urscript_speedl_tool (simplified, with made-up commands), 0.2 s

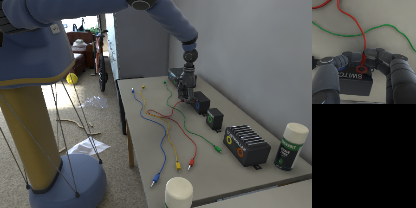R 170 532 1032, -2 100 -1, -32 0 95, 5, tips 0 -16 158, 15 11 160, -15 13 160. Base. Camera 571, 0 47 88, 100 -1 0

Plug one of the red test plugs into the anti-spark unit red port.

speedl(in_tool([-0.024, -0.004, 0.000, 0.00, 0.00, 0.00]), a=5)
rq_move(255)
set_thumb([0.000, 0.000, 0.000])
set_index([0.000, 0.000, 0.000])
set_middle([0.000, 0.000, 0.000])
set_base([0.000, 0.000, 0.00])
